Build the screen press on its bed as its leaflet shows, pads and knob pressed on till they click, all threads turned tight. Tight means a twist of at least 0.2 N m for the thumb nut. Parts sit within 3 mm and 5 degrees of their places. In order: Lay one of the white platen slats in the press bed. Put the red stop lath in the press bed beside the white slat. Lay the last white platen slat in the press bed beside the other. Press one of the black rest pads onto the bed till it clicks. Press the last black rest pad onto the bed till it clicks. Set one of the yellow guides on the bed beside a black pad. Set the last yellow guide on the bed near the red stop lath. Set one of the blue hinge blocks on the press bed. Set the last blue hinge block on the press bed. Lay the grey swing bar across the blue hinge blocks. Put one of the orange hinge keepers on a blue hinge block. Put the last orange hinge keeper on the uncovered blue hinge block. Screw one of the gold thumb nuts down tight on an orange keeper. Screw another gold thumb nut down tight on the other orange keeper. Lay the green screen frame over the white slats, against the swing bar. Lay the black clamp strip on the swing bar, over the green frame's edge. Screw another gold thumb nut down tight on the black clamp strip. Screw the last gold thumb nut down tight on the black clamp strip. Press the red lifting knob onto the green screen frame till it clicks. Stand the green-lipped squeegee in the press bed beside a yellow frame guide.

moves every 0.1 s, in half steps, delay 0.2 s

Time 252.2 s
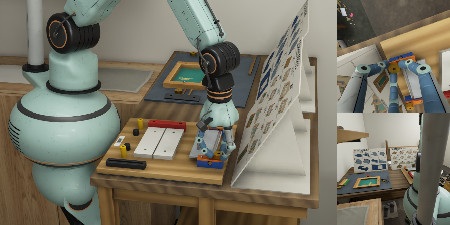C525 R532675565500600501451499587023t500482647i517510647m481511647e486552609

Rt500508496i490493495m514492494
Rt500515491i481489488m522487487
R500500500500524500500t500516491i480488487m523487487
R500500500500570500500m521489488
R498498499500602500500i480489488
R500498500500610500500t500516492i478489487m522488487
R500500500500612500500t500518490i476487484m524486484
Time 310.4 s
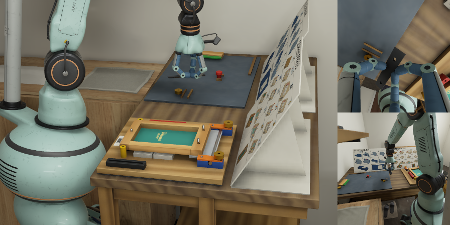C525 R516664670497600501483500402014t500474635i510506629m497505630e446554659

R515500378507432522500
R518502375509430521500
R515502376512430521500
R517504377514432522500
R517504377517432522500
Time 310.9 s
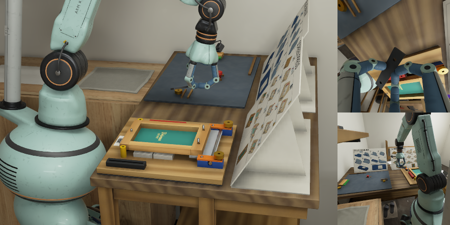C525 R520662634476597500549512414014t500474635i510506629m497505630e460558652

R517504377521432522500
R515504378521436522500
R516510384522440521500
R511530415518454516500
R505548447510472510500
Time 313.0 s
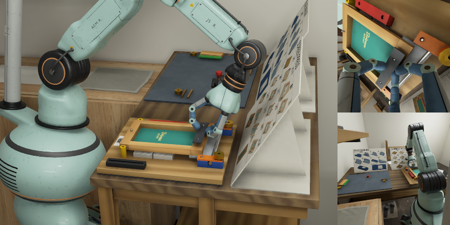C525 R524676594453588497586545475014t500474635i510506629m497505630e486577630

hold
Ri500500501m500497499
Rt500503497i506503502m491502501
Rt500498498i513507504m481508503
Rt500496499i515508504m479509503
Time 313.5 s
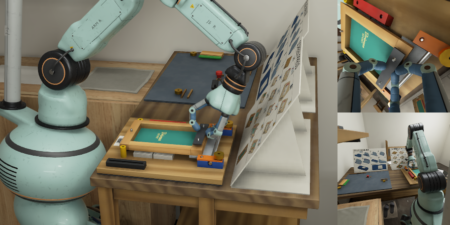C525 R524677594453588497586545475014t500474635i510506629m497506630e487577630

Rt500495499i515509504m481508502
Rt500497500i513507503m491504501
Rt500499499i506503501
R500498500i501500500
R500496500t500501500i498499500
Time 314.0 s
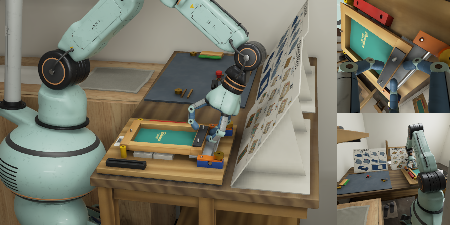C525 R524677594453588497586545475047t500469633i528516633m474515633e487577630

R500494500m501500500
R500494500i498499500
R500494500
R500492500
R500492500
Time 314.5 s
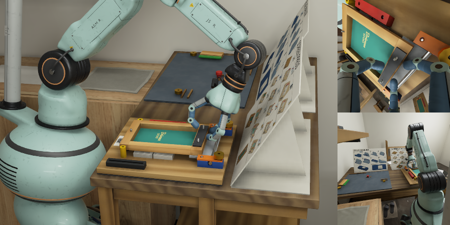C525 R524675594453588497586545475044t500470633i526515633m474515633e486577631

R500490500
R500490500
R500492500
hold
hold
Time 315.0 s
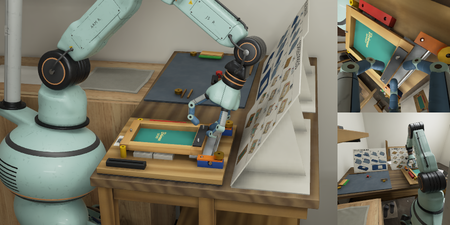C525 R524673594453588497586545475044t500470633i526515633m474515633e485576631

hold
R500486500
R500474500
R500472503500502500500
R500476507500506500500
R497484515501514498500
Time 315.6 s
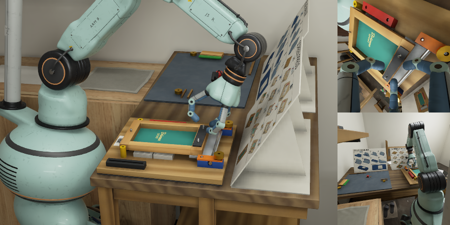C525 R524670594453588497586545475044t500470633i526515633m474515633e484575631

R494492525501524498500
R491494537501534498500
R490492545500542500500
R491490547500544500500
R490492545502540501500
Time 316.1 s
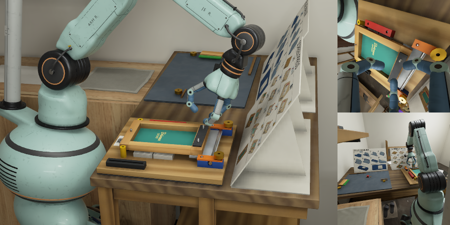C525 R523666600454589506580544460044t500470633i526515633m474515633e482573632

R493494534502532501500
R495498524502522501500
R499498512
hold
R500500500
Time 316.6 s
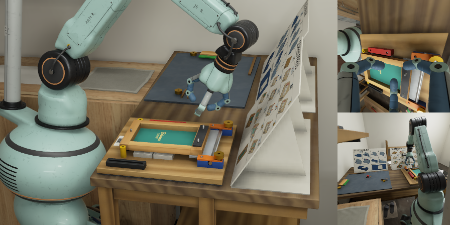C525 R521664611458588521562545436044t500470633i526515633m474515633e478570634

hold
Rm499500500
Rt500494505i505503505m494503505
Rt500479513i519511513m481511513
Rt500465514i530518514m470517514
Rt500460509i535520509m466520509
Rt500470502i526515502m474515502
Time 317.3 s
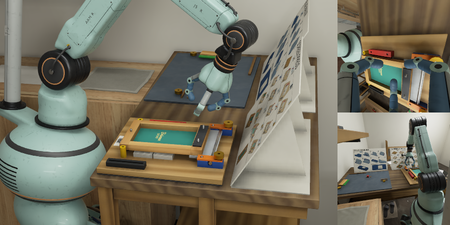C525 R521664611458588521562545436059t500463639i532518639m467519639e478570634

Rt500482498i516509498m484509498
hold
Rm497502499
hold
hold
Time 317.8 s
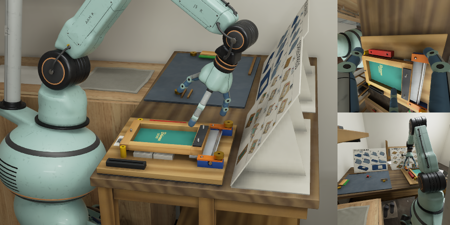C525 R521664611458588521562545436142t500419647i570540647m430540647e478570634

R500482500t500506500i495497500m506497500
R498464506t500513500i489494500m511494500
R492456529501496496500t500512500i490494500m510494500
R489456556500492490500t500510500i490494500m510494500
R483470586499486484500t500506500i490494500m510494500
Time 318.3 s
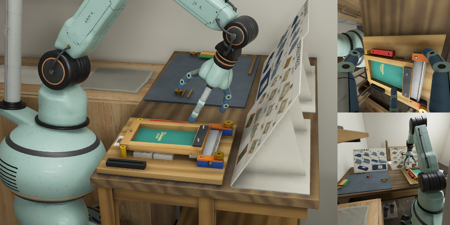C525 R520659613458588521563545436129t500427647i562536647m437537647e475567637

R478490607499482480500t500505500i490494500m510494500
R475498617498480479500t500505500i490494500m510494500
R476498620498478479500t500506500i490494500m510494500
R477498619498478479500t500508500i490494500m510494500
R478500617498480479500t500509500i490494500m510494500
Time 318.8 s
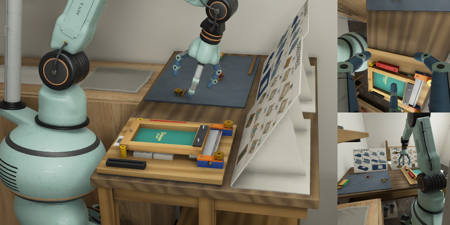C525 R516654636469594515577534445102t500437647i549528647m450529647e460558650

R478500617498480479500t500509500i490494500m510494500
R476500616497480480500t500509500i489494500m510494500
R477500619497478480500t500508500i489494500m511494500
R478502617497478480500t500511500i489494500m511494500
R480512604494482484500t500512500i489494500m511494500
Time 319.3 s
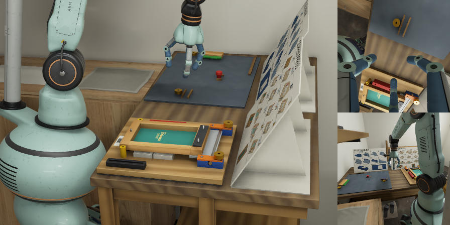C525 R510654671488599505592513463067t500451647i533519647m467519647e439552658

R484526584495484487500t500512500i495497500m506496500
R492542553499490492500t500513500i495497500m505497500
R497552522t500513500m503498500
R499554504t500502499i496498499m504498499
R500552500t500505498i491495496m509494496
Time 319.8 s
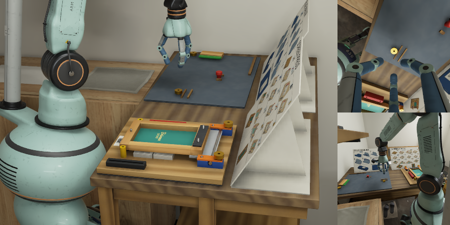C525 R506660693500600499597500476040t500468647i522513647m478513647e439553659

R500550500t500503499i497498499m503498499
R500550500t500509498i493496497m506496497
R500544500t500511497i490494495m510495495
R500536500t500500501i504502502m496503502
R500520500
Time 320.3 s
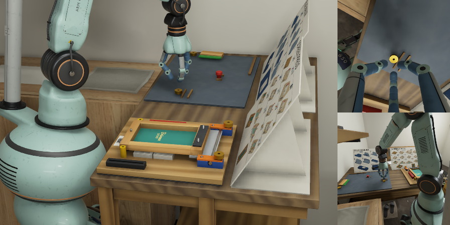C525 R506674693500600500597500476023t500477645i515509645m485509645e446555663

R500506500m491505504
Rt500498501
hold
R500500500500498500500
R500506500500496500500
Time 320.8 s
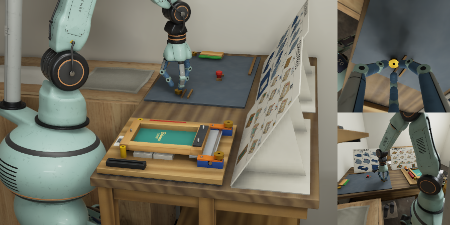C525 R506679693500600500597500476028t500477646i519511647m481511646e449556665

R500510500500496500500
hold
hold
hold
R500508500
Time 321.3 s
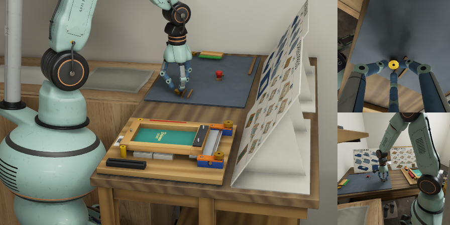C525 R506680693500600500598500478028t500477646i519511647m481511646e450557665

R499514502
R496514502
R494510501
R492508501
R492506501
